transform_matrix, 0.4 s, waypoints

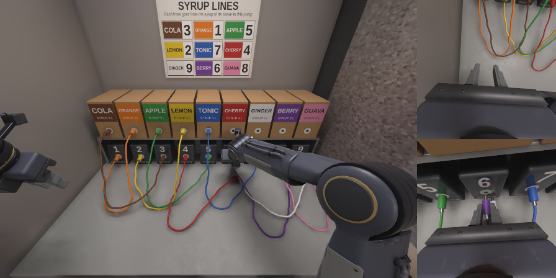R 627 -105 58, 63 0 -77, 0 -100 0, 17. L 342 387 217, 43 0 -90, 0 -100 0, 30. Base. Head 0 31. Camera 62 1 515, 86 0 -52, 0 -100 0
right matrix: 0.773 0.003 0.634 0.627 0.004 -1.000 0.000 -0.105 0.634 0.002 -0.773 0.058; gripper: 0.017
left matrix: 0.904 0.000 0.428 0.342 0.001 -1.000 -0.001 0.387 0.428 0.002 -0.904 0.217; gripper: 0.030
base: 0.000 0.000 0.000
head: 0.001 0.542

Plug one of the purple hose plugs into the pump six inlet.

right matrix: 0.773 -0.006 0.635 0.627 -0.005 -1.000 -0.004 -0.107 0.635 0.000 -0.773 0.058; gripper: 0.000
left matrix: 0.904 0.000 0.428 0.342 0.001 -1.000 -0.002 0.386 0.428 0.002 -0.904 0.218
head: 0.000 0.544
